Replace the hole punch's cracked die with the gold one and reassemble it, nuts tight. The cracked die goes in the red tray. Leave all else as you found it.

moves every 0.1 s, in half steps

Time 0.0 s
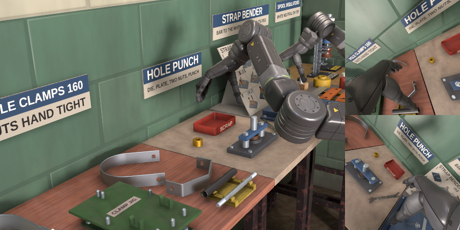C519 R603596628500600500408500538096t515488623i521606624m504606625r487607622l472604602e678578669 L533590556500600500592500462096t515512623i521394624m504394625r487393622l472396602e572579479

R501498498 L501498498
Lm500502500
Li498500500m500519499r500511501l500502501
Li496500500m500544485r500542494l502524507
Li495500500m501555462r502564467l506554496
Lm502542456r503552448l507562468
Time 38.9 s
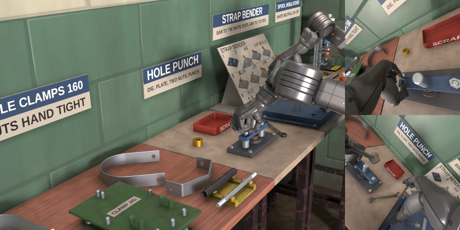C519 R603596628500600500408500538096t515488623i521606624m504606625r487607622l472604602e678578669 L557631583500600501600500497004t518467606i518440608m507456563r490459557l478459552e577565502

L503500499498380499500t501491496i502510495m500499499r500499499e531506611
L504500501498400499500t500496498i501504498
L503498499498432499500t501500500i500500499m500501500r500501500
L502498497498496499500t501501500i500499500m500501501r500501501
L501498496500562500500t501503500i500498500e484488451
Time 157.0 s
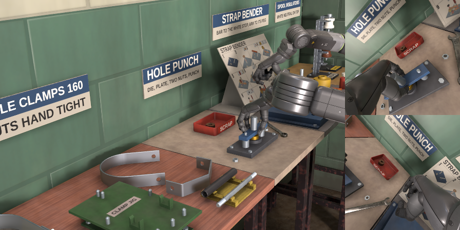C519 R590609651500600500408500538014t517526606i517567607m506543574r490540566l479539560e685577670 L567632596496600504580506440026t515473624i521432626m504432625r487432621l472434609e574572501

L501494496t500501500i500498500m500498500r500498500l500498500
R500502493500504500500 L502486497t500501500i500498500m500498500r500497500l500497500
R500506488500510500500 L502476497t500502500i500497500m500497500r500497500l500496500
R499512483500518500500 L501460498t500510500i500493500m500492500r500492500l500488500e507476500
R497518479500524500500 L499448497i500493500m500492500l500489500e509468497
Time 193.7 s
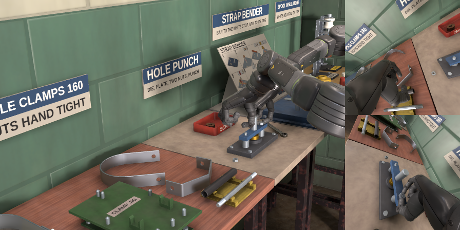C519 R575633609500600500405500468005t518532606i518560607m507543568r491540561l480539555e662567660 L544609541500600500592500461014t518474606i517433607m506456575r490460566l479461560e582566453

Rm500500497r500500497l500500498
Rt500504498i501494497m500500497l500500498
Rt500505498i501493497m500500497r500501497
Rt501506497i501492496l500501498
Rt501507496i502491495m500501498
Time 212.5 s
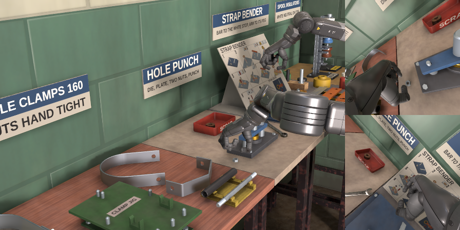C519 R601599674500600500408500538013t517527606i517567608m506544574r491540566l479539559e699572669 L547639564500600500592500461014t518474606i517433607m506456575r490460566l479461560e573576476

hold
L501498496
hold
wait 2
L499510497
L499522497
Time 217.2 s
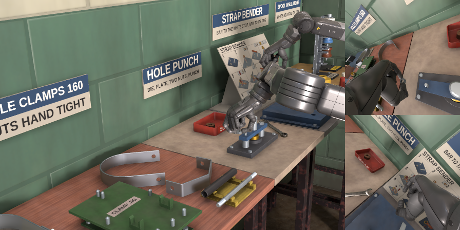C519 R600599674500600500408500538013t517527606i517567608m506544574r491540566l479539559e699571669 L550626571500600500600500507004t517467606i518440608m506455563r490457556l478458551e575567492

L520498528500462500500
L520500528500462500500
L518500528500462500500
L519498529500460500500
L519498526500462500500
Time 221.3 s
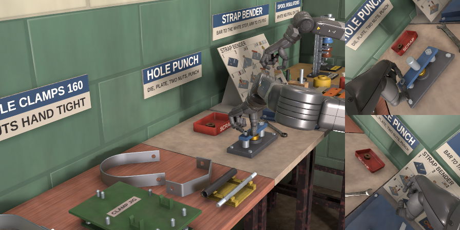C519 R600599674500600500408500538013t517527606i517567608m506544574r491540566l479539559e699571669 L557631584500600500563500422013t518473608i517435608m506456564r490458557l478458551e572575484

L502498497500398500500t500502499m500500507r500502506l500502504
L502498497500386500500t500498499i500499500m500500506r500501504l501502506
L504498498500382500500m500500506e519478603
L504498498499380502500r500500502l501500504
L505498496497380501500r500500502l500500502e529498610
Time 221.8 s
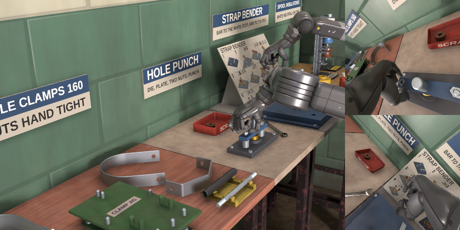C519 R600599674500600500408500538013t517527606i517567608m506544574r491540566l479539559e699571669 L557631584500600501600500499013t518473607i517433608m506456573r490459562l479461558e576569505

L505500496498390499500t500496500i500504500m500500501r500500504l500500502
L505500496498418499500i500505500
L505500496498450499500t500496500
Li501505500
L502498497500512500500t500499500i501505500
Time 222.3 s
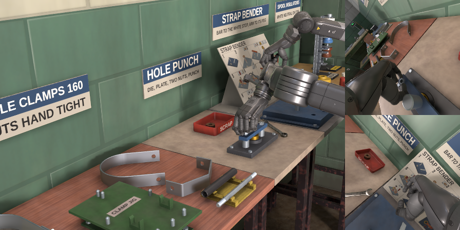C519 R600599674500600500408500538013t517527606i517567608m506544574r491540566l479539559e699571669 L558632584500600500582500557006t518468607i518439608m506457574r490460566l478461560e580572520

L499498497500560500500t500501499i500502499e487482454
L497498498500598500500t500497497i500504497m500500497r500500498l501499498
L499498497500616500500t501492496i502507495r500500497
L499500497501620498500t501491496i502508496m500500497l501500497e473504394
L497500498501622498500t501489495i502510495m500500497r500500497l500500497
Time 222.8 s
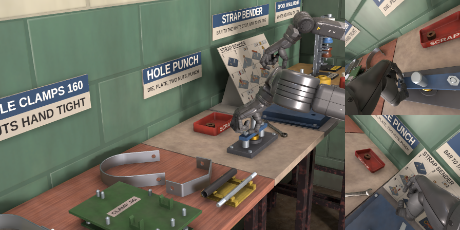C519 R601599674500600500408500538013t517527606i517567608m506544574r491540566l479539559e699571669 L557632584500600500599500483005t518468606i519440607m506457571r490459563l479460558e575570501

L498498499500616500500m500500497r500500497e483524405
L498498499502608501500t500489495i501510496m500500497l500500498e490520427
L498498499503598499500i501510496m500500497r500500497l501499498
L498498499503590499500e494526465
L497498498501586498500m500500497r500499497l500499498
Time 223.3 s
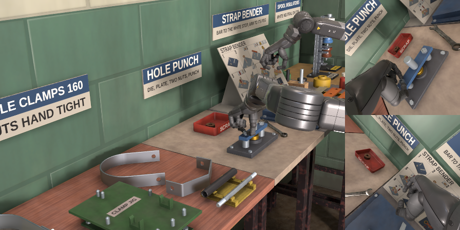C519 R601599674500600500408500538013t517527606i517567608m506544574r491540566l479539559e699571669 L557632584500600500541500409004t518468606i518441607m506456566r490460559l479460554e572575484

L497498498501582498500t500491496i502508496
L497498498501570498500t500496498i501504498m500500499r500500499
L497498498503550499500t500501500i500499500m500500502r500501501l500500501
L497498498500504500500
L498498496500454500500t499502500i499498500
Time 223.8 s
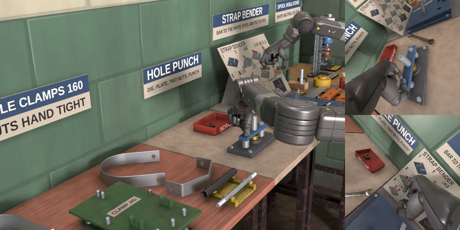C519 R600599674500600500408500538013t517527606i517567608m506544574r491540566l479539559e699571669 L557632584499600500507500400006t519469607i518439608m506456567r490460559l478459554e571584484

L501498496498422499500t499503501i499498500r500500501
L502498497501414498500t499505500i499496500e506462509
L504496498501414498500t499503500i499496500m500500501r500500501l501501501
L502498497500410500500t499501499m500500504r500500502l501502503
L502496497500400500500i500498500m500500505l500501504
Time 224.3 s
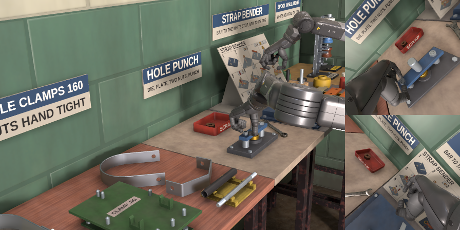C519 R600599674500600500408500538013t517527606i517567608m506544574r491540566l479539559e699571669 L557632584500600500573500431013t518473607i517435608m506457569r491460561l479461556e572574486

L502498497500390500500m500500505r500500502l500501504
L504498498500382500500r500500502l500500503e518476597
L504498498499380502500m500500502
L504498498499380502500r500500502
L505500496500386500500t500497500i500503500m500500501r499500503e527512601
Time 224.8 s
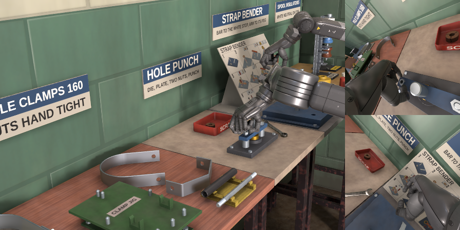C519 R601599674500600500408500538013t517527606i517567608m506544574r491540566l479539559e699571669 L557632584499600500599501516013t517473606i518434608m506457573r491460563l479461559e577570509

L505500496498414499500t500495500i500505500
L504498498498444499500r500500502
L504498498500474500500t500497500i501505500
L502498497500502500500t500501500i500501500
L499500497501550498500t500499498i500503498r500500499
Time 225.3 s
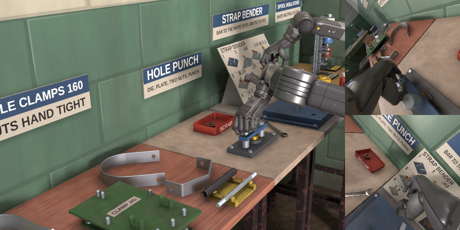C519 R600599674500600500408500538013t517527606i517567608m506544574r491540566l479539559e699571669 L558632584499600500583501555006t518469607i518439608m506457574r490460566l479461559e580572519

L498500496501594498500t500495497i501506496m500500497r500500497l500500498e477482425
L498498496500616500500t501491496i502510495l501500497
L499496497500620500500i502508496m500500497r500500497
L499496497500620500500t500490496i502510496m500500497r500500497l501499497e478510398
L499496497503618499500m500500497r500500497
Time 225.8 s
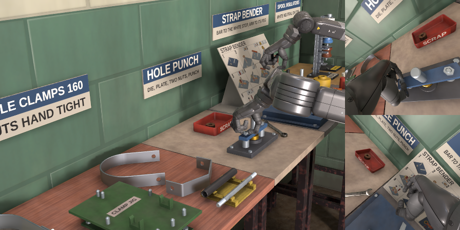C519 R600599674500600500408500538013t517527606i517567608m506544574r491540566l479539559e699571669 L557632584500600499590500457004t519468606i519440608m506457570r490460562l479460555e574571497

L499498497502608501500t500490495i501511495m500500497r500500497l500500498e490516420
L497498498503600499500t500489495m500500497r500500497l500500498
L495496497500592500500
L494496498501588498500i502510495m500500497r500499498l500499498e493538474
L494496498503586499500t499491496i502509496
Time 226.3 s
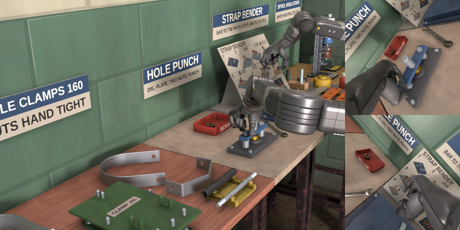C519 R601598674500600500408500538013t517527606i517567608m506544574r491540566l479539559e699571669 L558632584500600499529499404002t520467606i518442607m507457565r491460558l479460553e572577483

L494496498503572499500t500496498i501504498m500500499
L494496498503554499500t500500499i500500499m500500502r500501501l500501501
L494496498501510498500t499501500i499499500m500500502e501494503
L495496497501460498500t498502499i499499499
L496496495500426500500t498502500i499498500
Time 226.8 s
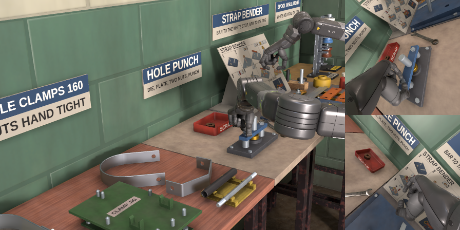C519 R600599674500600500408500538013t517527606i517567608m506544574r491540566l479539559e699571669 L557632584500600500511500401005t521469606i518440608m507457566r491461559l478460553e571580483

L498498496500416500500t499504500i500497499
L501498496500416500500t497505500i499494499m500500504r500500502l500500503e509462520
L502498497500416500500t497505500i499495500m500500506r499499505
L504498498500406500500t498501500m500500506
L504498498500394500500t500499500l500500502
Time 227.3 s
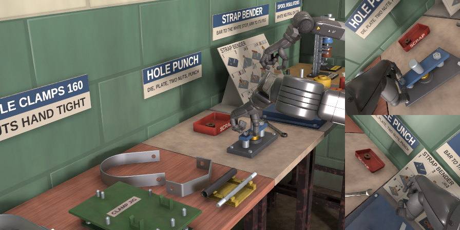C519 R600599674500600500408500538013t517527606i517567608m506544574r491540566l479539559e699571669 L557632584500600499575499434014t517475606i517434607m507457572r490460563l478460556e573570489

L504496498502384501500t500498500m500500502r500500502
L502498497500380500500r500500502l500500502e522484602
L504498498500380500500r500500502
L505498496498382499500t500499500i500502500l501500502
L507498497498404499500t500495500i500505500e526512584
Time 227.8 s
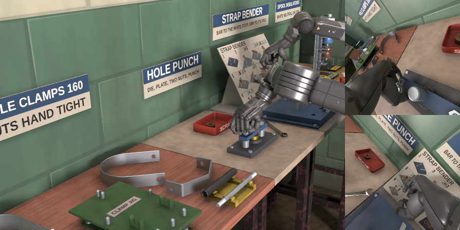C519 R600599674500600500408500538013t517527606i517567608m506544574r491540566l479539559e699571669 L557632584500600501596500529012t517473606i517434608m507457574r490460566l478460559e578568513

L505500496498434499500
L502498497499466502500i500505500
L502498497t500502500i500501500
Lt501498498i501503498m500500499r500500499l500500499
Lt501494497i501507496m500500497r500500497l500500497
Lt501490495i502509495
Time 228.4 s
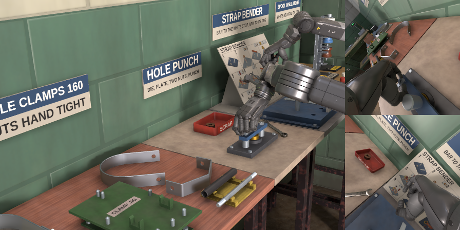C519 R600599674500600500408500538013t517527606i517567608m506544574r491540566l479539559e699571669 L558632584499600500582501557007t517470606i518439607m507457573r490460565l479460559e581570520

L501498498501518498500t501491496m500500497r500500497
L499498497501560498500t501490496i502510496m500500497r500500497l501499498
L497498498501598498500t500493497i501508497m500500497l501499498e476482420
L497498498500616500500t500492497m500500497r500500497l501499498
L497498498500620500500t500491496i501508495m500500497r500499497l500500498
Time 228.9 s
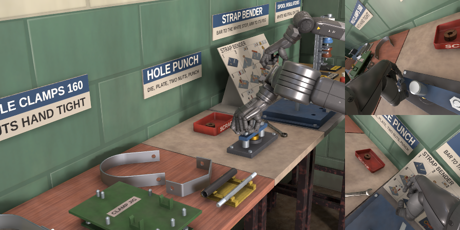C519 R601598674500600500408500538013t517527606i517567608m506544574r491540566l479539559e699571669 L558632584500600500600500504004t518468606i518441607m507457568r490460561l479459555e577567507

L497496498502620501500i502509495m500500497l500500498e476516394
L497496498503618499500m500500497r500499497l500500498
L498496499502606501500m500499498l500499498e490518427
L498496499502596501500t500491496m500499498r500499498
L498496499502590501500
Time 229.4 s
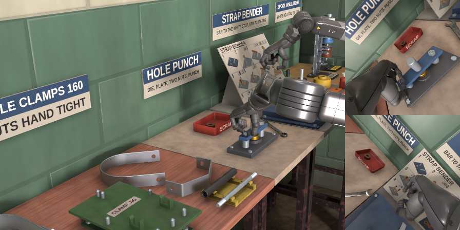C519 R600598674500600500408500538013t517527606i517567608m506544574r491540566l479539559e699571669 L557632584500600499566500425003t518467606i519441607m507456564r490459557l478459552e573572486

L497496501501586498500
L497496501501584498500t500493497i501508496m500499500r500499499
L497496501503570499500t500497499i500503499
L498496499503550499500t500501500i500499500m500500501r500501500
L498496499501504498500m500501500r500501501e501494503
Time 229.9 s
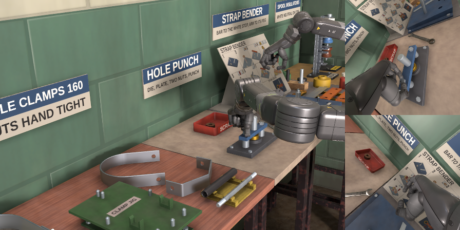C519 R600599674500600500408500538013t517527606i517567608m506544574r491540566l479539559e699571669 L557632584499600500501500400005t519467607i518440608m507455563r490458556l478458551e571583483

L499498497499456497500t499502500i500498499e507456497
L501496496500426500500t499503500
L503496495500416500500t499504500i499495500m500500501
L503498495500416500500t499505499i499494500m500501505r500500503l500501504e507470519
L502498497501414498500t499502500m500501507r500501504l500501503
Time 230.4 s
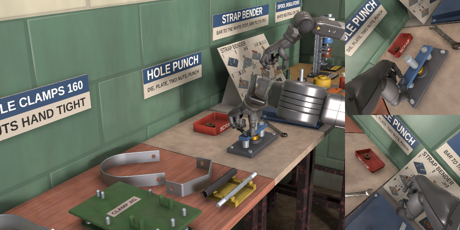C519 R601599674500600500408500538013t517527606i517567608m506544574r491540566l479539559e699571669 L557632584500600500552500415012t518472606i518435607m507456565r490459557l478459552e573571484

L502500497501404498500i500498500m500501507r499499505l501502506
L502498497500392500500m500500506r500501505
L504498498499384502500i500501500r500501504l501501504e518474600
L504496498499380502500r500501503l500500502
L504496498500378500500m500499501r500500502e528494611
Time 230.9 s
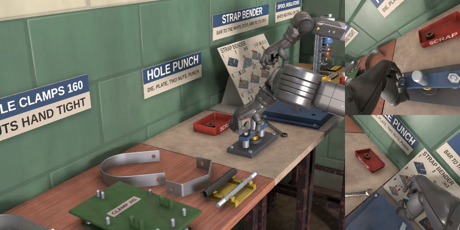C519 R600599674500600500408500538013t517527606i517567608m506544574r491540566l479539559e699571669 L557632583500600500600500490013t517473606i517433607m507457573r490460565l479461559e576567503

L505498496500382500500t500498500i500502500l500500501
L505500496498406499500t500495500i500504501r500500501
L505500496498436499500i500505501
L504498498500468500500i501505500
L502498497500496500500t500501499i500501499
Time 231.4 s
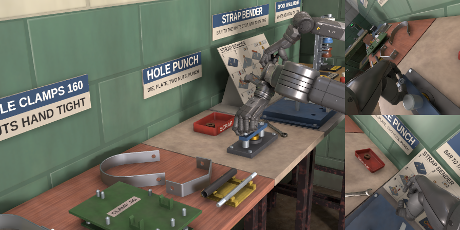C519 R600599674500600500408500538013t517527606i517567608m506544574r491540566l479539559e699571669 L558632583499600500582500557007t517469607i518438608m507456574r490460566l479461560e581570520

L499498497500542500500t501500498i501502498r500500499l500500499e492486468
L498498496501586498500t501496497i501505497m500500497r500500497l500500497
L498498496500614500500t502490496i502510495l501500497e475480407
L498500496500618500500m500500497r500500497
L498498499500620500500t500490496i501510496m500500497r500500497l501499498
